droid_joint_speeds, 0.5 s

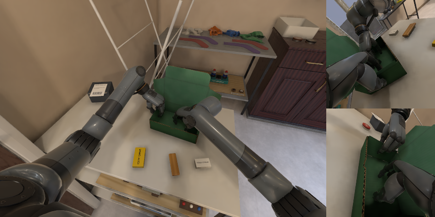R joints 41 18 -48 88 41 -63 2, 585 67 819, 1 0 -100, 57 82 1, 28, tips 16 16 124, 26 78 125, 6 44 75, -13 40 66. L joints 36 28 -8 76 75 -97 -72, 598 197 846, 1 -10 -99, 5 99 -10, 6, tips 16 -29 123, 24 -57 123, 6 -47 63, -14 -42 57. Torso joints 626. Base. Head 17 45. Camera 120 20 1384, 68 21 -70, 29 -96 0

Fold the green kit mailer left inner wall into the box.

[-0.02, 0.01, 0.00, 0.04, -0.01, 0.00, 0.01, 0.63, 0.000, -0.002, 0.000, 0.000, 0.000, 0.000, 0.000, 0.000, 0.000, 0.000, 0.000, 0.000, 0.00, 0.02, 0.18, -0.01, 0.20, -0.09, -0.02, 0.87, -0.005, 0.052, 0.015, 0.003, -0.041, 0.016, 0.000, -0.004, 0.002, 0.000, 0.000, 0.000, 0.001, 0.000, 0.000, 0.002, 0.00, 0.00]
